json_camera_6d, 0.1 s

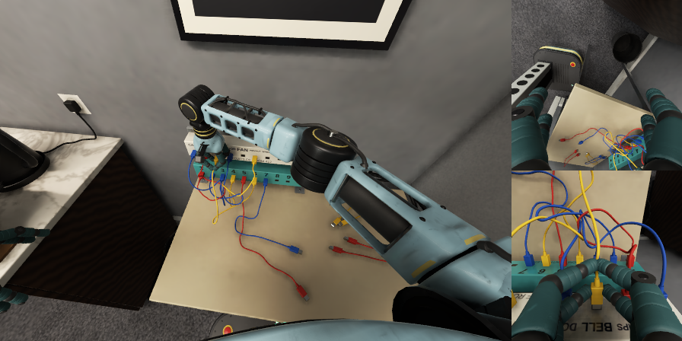R -133 -25 627, 0 59 81, -99 -9 7, 0, tips 19 -4 129, 19 5 130, -19 13 131, -19 -13 130. L -474 195 391, 25 54 80, -33 -73 59, 112, tips 19 66 131, 19 -66 131, -19 -66 131, -19 66 131. Base. Camera 1447, 0 -63 -77
{"right": {"position": [-0.133, -0.025, 0.627], "rotation": [-0.114, 0.802, -0.587, -0.993, -0.090, 0.070], "gripper": 0.000, "thumb": [0.019, -0.004, 0.129], "index": [0.019, 0.005, 0.130], "middle": [-0.019, 0.013, 0.131], "ring": [-0.019, -0.013, 0.130]}, "left": {"position": [-0.474, 0.195, 0.391], "rotation": [-0.912, 0.411, 0.004, -0.328, -0.734, 0.595], "gripper": 0.112, "thumb": [0.019, 0.066, 0.131], "index": [0.019, -0.066, 0.131], "middle": [-0.019, -0.066, 0.131], "ring": [-0.019, 0.066, 0.131]}, "base": [0.000, 0.000, 0.000]}

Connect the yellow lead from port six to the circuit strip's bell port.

{"right": {"position": [-0.133, -0.027, 0.628], "rotation": [-0.114, 0.804, -0.584, -0.993, -0.090, 0.070], "gripper": 0.000, "thumb": [0.018, 0.020, 0.114], "index": [0.019, -0.030, 0.102], "middle": [-0.019, -0.027, 0.103], "ring": [-0.019, 0.026, 0.104]}, "left": {"position": [-0.474, 0.195, 0.391], "rotation": [-0.912, 0.411, 0.004, -0.328, -0.734, 0.595], "gripper": 0.112, "thumb": [0.019, 0.066, 0.131], "index": [0.019, -0.066, 0.131], "middle": [-0.019, -0.066, 0.131], "ring": [-0.019, 0.066, 0.131]}, "base": [0.000, 0.000, 0.000]}
